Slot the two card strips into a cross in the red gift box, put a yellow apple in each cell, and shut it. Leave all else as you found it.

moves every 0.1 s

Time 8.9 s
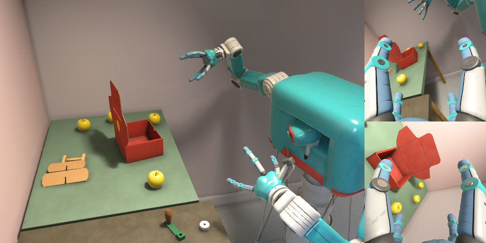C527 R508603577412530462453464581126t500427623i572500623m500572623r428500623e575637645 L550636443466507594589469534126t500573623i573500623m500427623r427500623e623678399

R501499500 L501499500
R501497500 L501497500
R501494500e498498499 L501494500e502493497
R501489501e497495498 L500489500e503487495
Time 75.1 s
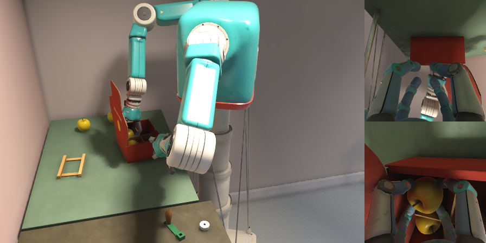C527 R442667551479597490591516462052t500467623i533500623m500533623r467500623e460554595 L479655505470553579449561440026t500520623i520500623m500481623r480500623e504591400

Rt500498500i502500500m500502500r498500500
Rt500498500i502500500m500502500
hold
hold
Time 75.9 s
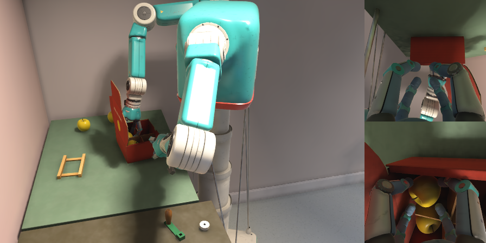C527 R442666551478597490591516462056t500465623i536500623m500535623r465500623e460554595 L479655505470553579449561440026t500520623i520500623m500481623r480500623e504591400

R502484501r499500500
R504477501m500501500
R507470503500501500500t500499500
R509467507500502501500t500496500i504500500m500504500r496500500
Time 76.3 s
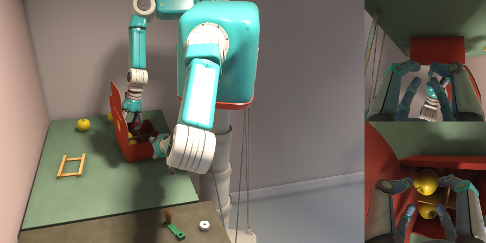C527 R444656552478597491591517461057t500465623i536500623m500535623r465500623e460545597 L479655505470553579449561440026t500520623i520500623m500481623r480500623e504591400

R506472518501507503500t500495500i505500500m500505500r495500500
R503482529501512505500m500505500r495500500
R497493541501518507500t500497500
R491503549503522509500
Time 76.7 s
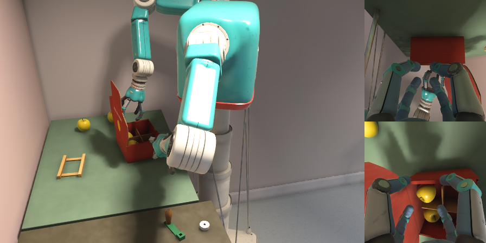C527 R444650566468595498579525444067t500460623i540500623m500540623r460500623e460539607 L479655505470553579449561440026t500520623i520500623m500481623r480500623e504591400

R485509551505524509500
R481511549507524508500
R475510546509524506500
R470509542509523503500e500518510
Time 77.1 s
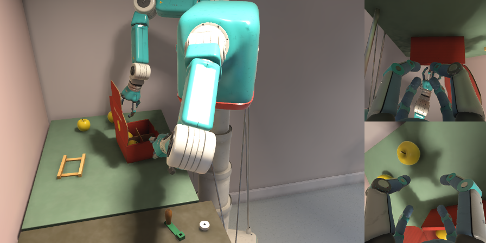C527 R434655587462590521552540424068t500459623i541500623m500541623r460500623e460545615 L479655505470553579449561440026t500520623i520500623m500481623r480500623e504591400

R467506538508521499500e501518510
R467503533506518496500
R474500523504512496500
R483499513503507497500
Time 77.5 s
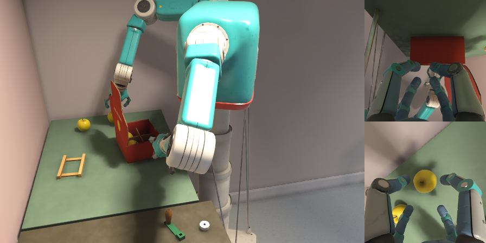C527 R422656600473589537535544418068t500459623i541500623m500541623r460500623e460551618 L479655505470553579449561440026t500520623i520500623m500481623r480500623e504591400

R493499506
R498499501500501500500
hold
hold
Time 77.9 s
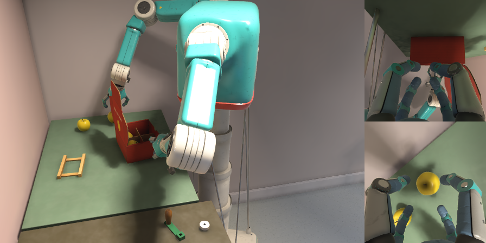C527 R420657601474589538534545417068t500459623i541500623m500541623r460500623e460552618 L479655505470553579449561440026t500520623i520500623m500481623r480500623e504591400

R500502500
R499507501
R497514502
R496520503
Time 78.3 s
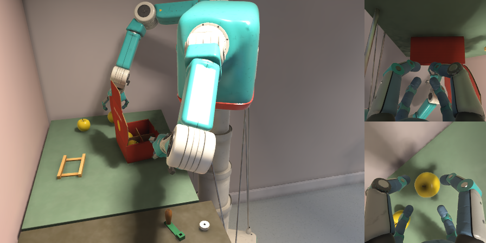C527 R419661601474589537534545417068t500459623i541500623m500541623r460500623e460556618 L479655505470553579449561440026t500520623i520500623m500481623r480500623e504591400

R496521504e503527502
R496520504e504526503
R496515505
R497511504
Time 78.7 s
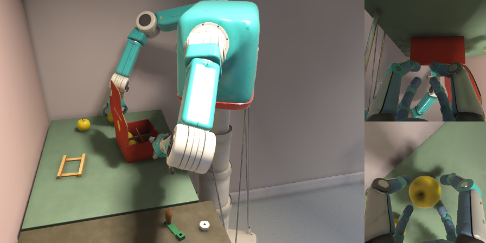C527 R417670603474589537534545417068t500459623i541500623m500541623r460500623e462565618 L479655505470553579449561440026t500520623i520500623m500481623r480500623e504591401

R498506503
R500504502
hold
hold
Rt500504500i495500500m500496500r504500500
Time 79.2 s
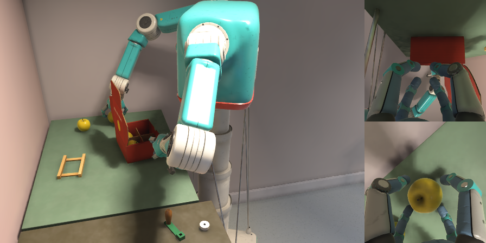C527 R417671604474589537534545417068t500459623i541500623m500541623r460500623e462568618 L479655505470553579449561440026t500520623i520500623m500481623r480500623e504591400

Rt500505500m500495500r505500500
R500499500i495500500m500495500
Rt500505500i494500500m500495500r505500500
Rt500505500i494500500m500495500r505500500
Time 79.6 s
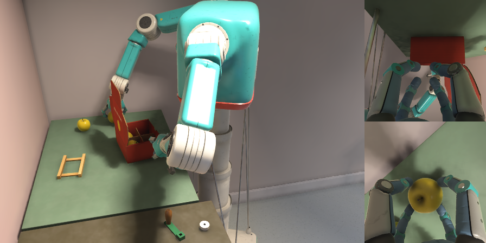C527 R417672604474589537534545417056t500465623i535500624m500535623r465500623e462568618 L479655505470553579449561440026t500520623i520500623m500481623r480500623e504591400

Rt500505500i494500500m500495500r505500500
Rt500501500i498500499m500499500r501500500
Rt500506498i489500496m500490497r510500497
Rt500513496i480500493m500481494r519500494
Rt500517494i475500491m500475491r525500491
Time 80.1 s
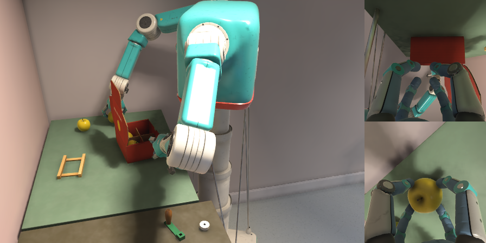C527 R417672604474589537534545417052t500467623i532500623m500533623r467500623e462568618 L479655505470553579449561440026t500520623i520500623m500481623r480500623e504591400

Ri476500491
Rm500477491
Rr523500492
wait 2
R501495500
R501490499
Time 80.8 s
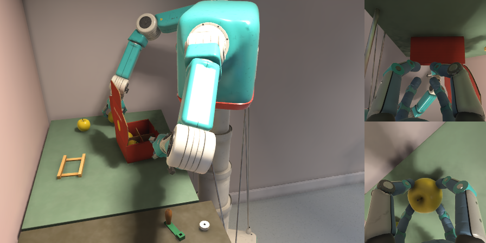C527 R417671604474589537534545417051t500468623i532500623m500532623r467500623e462567618 L479655505470553579449561440026t500520623i520500623m500481623r480500623e504591400

R504482497501501501500
R509476494502503502500
R518473487503507503500
R527474480503510504500
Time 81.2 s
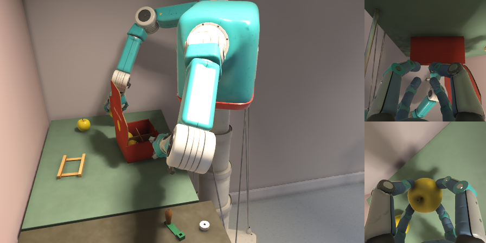C527 R421662601474587541528548417051t500468623i532500623m500532623r467500623e461560618 L479655505470553579449561440026t500520623i520500623m500481623r480500623e504591400

R534475475502512503500e496481484
R538475473501514500500
R539476473496516493500
R538478473491517488500
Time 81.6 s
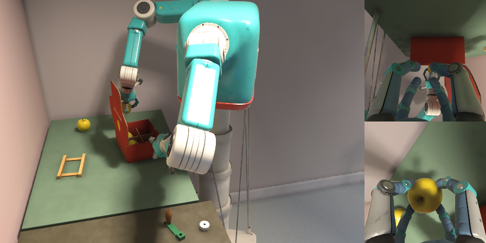C527 R437652590484588545512547413051t500468623i532500623m500532623r467500623e460552614 L479655505470553579449561440026t500520623i520500623m500481623r480500623e504591400

R536479473488518486500
R535481470487518487500
R529486464486520491500
R524491459486521495500e500504500
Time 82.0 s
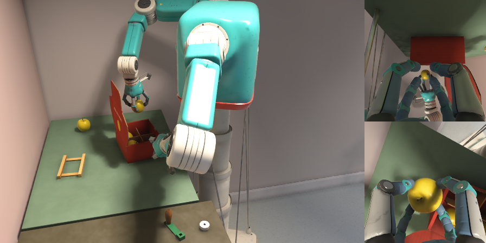C527 R451644576510595529493530405051t500468623i532500623m500532623r467500623e460551618 L479655505470553579449561440026t500520623i520500623m500481623r480500623e504591400

R518495458487521499500
R514497459489519502500
R510499469491514502500
R506499481494509502500
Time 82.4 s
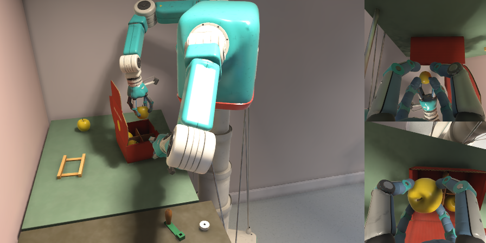C527 R458643560515598509467514407051t500468623i532500623m500532623r467500623e460553616 L479655505470553579449561440026t500520623i520500623m500481623r480500623e504591400

R503499491
R502499497499501500500
hold
hold
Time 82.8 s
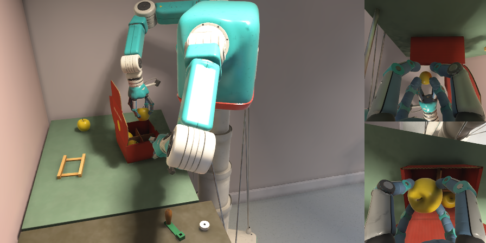C527 R459643557515599506463511408051t500468623i532500623m500532623r467500623e460554616 L479655505470553579449561440026t500520623i520500623m500481623r480500623e504591400

R501502501
R501506501
R502513502
R503519502500499500500
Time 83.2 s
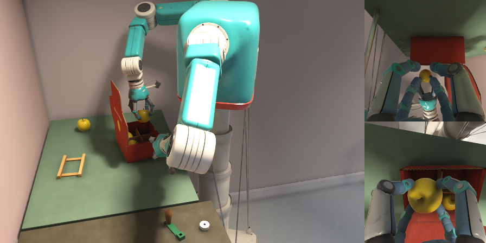C527 R459647558515599506463511408051t500468623i532500623m500532623r467500623e460556616 L479655505470553579449561440026t500520623i520500623m500481623r480500623e504591400

R503523501
R501522501i477499492m499477492r523499491
R497518500e501511493
R495512499500500501500
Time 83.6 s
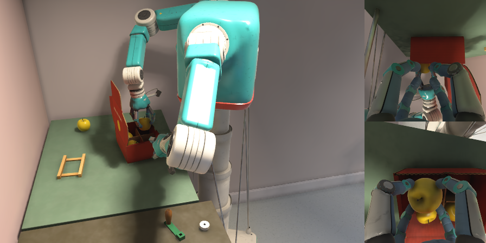C527 R459656558515599506464511407051t500468623i532500623m500532623r467500623e461563614 L479655505470553579449561440026t500520623i520500623m500481623r480500623e504591400

R494507499
R495503499
R500501499
R504502500
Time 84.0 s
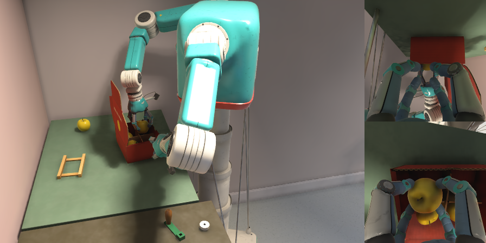C527 R457659557514599506464511407051t500468623i532500623m500532623r467500623e461564613 L479655505470553579449561440026t500520623i520500623m500481623r480500623e504591401

R506504501
R506505501
R504507501
R501509500
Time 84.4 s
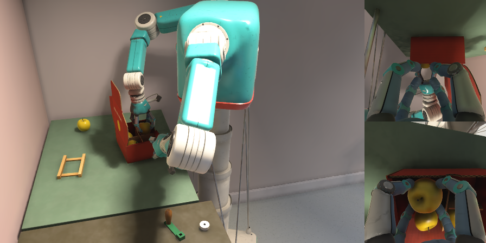C527 R459661558514599506464511407051t500468623i532500623m500532623r467500623e461566613 L479655505470553579449561440026t500520623i520500623m500481623r480500623e504591401

R500510500
R500509500
R500507500
R500504500t500512496i483499494m499483494r518499494
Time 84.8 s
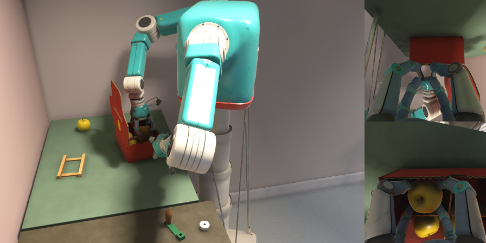C527 R459665558514599506464511407051t500468623i532500623m500532623r467500623e462569612 L479654505470553579449561440026t500520623i520500623m500481623r480500623e504590401

Rt500504499i494500499m500494499r506500499
Rt500499500i501500500m500501500r499500500
Rt500498500i502500500m500502500r498500500
Rt500498500i502500500m500502500r498500500
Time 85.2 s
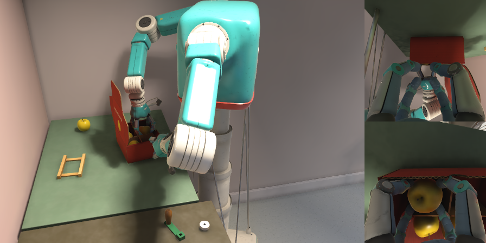C527 R459666558513599505464510407054t500466623i534500623m500533623r467500623e462569612 L479655505470553579449561440026t500520623i520500623m500481623r480500623e504591401

Rm500502500r498500500
R500503500r498500500
Rm500503500
Rr497500500
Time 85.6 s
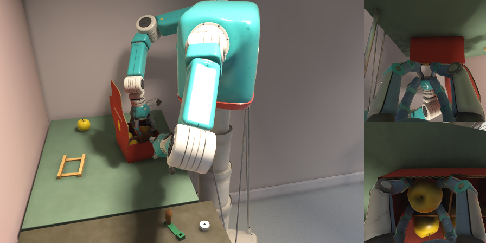C527 R459666558513599505464510407055t500464623i534500623m500533623r466500623e462569612 L479655505470553579449561440026t500520623i520500623m500481623r480500623e504591401

hold
Ri501500499m500504500r496500500
Rt500499500i503500500m500506501r494500501
R500502500m500507501
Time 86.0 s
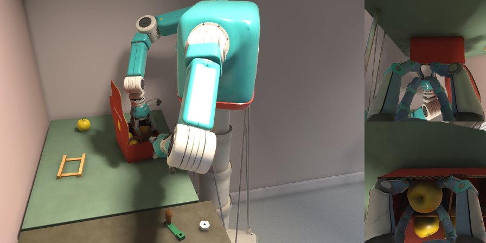C527 R459666558513599505464510407056t500464623i534500623m500533622r466500622e462569612 L479655505470553579449561440026t500520623i520500623m500481623r480500623e504591401

R500501500t500499500i504500500m500508501r493500501
R501499500r498500500
R501497500r501500500
Rm500501500
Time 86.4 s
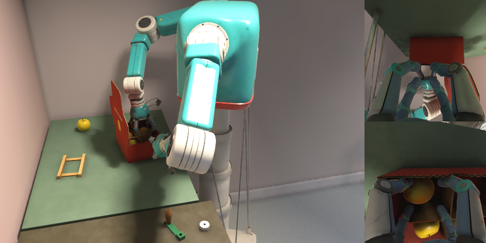C527 R459666558514599506464511407063t500463623i536500623m500540623r461500623e462569612 L479655505470553579449561440026t500520623i520500623m500481623r480500623e504591400

Ri502500500m500498500r502500500
Rm500497500
hold
Ri499500500
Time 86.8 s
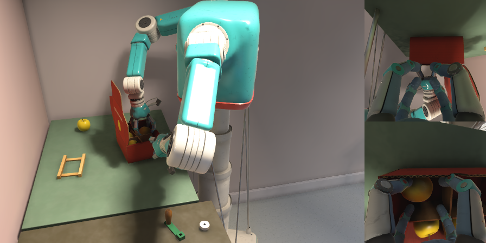C527 R459666558514599506464511407062t500463623i538500623m500539623r462500623e462569612 L479655505470553579449561440026t500520623i520500623m500481623r480500623e504590400

hold
hold
R501495500
R501489500i501500500
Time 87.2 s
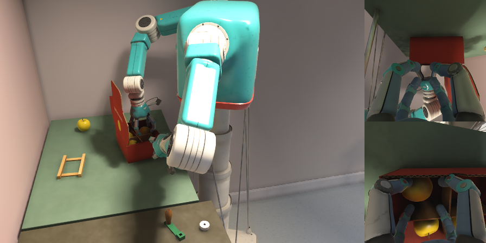C527 R459664558514599506464511407061t500463623i537500623m500538623r462500623e462569612 L479655505470553579449561440026t500520623i520500623m500481623r480500623e504590400

R500481500t500499500
R500473500
R498467502501499500500
R495464506502498500500t500497500i502500500m500502500r497500500e497473506
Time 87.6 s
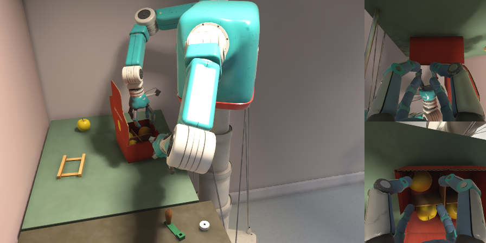C527 R458653558514599507465512407062t500463623i538500623m500538623r462500623e461562614 L479655505470553579449561440026t500520623i520500623m500481623r480500623e504590401

R487469516506496500500t500497500i503500500m500503500e498473506
R478477527509493501500e499479506
R472484536511491502500e500483506
R468487540512490502500e500485504
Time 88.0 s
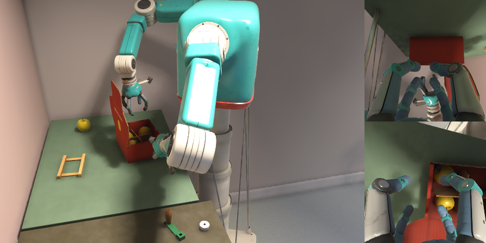C527 R448644571510597521475523406067t500460623i540500623m500540623r460500623e460552617 L479654505470553579449561440026t500520623i520500623m500481623r480500623e504590401

R465489542514490502500
R466491542514489502500
R465489540513489503500
R465491538512490504500
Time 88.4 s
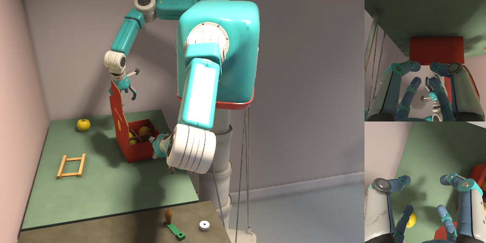C527 R432640589502591541488541410067t500460623i540500623m500541623r460500623e460548618 L479655505470553579449561440026t500520623i520500623m500481623r480500623e504590401

R463495528508492507500
R459500514502493511500e500500497
R455505500495495515500
R452509489490496518500
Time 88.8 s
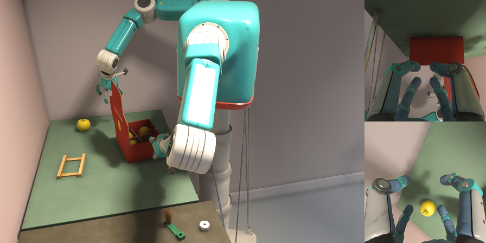C527 R413641594482590540489538408067t500460623i540500623m500541623r460500623e460549617 L479655505470553579449561440026t500520623i520500623m500481623r480500623e504591400

R453514484487495519500
R456519484485494519500
R463525487484491518500
R471529489484488515500
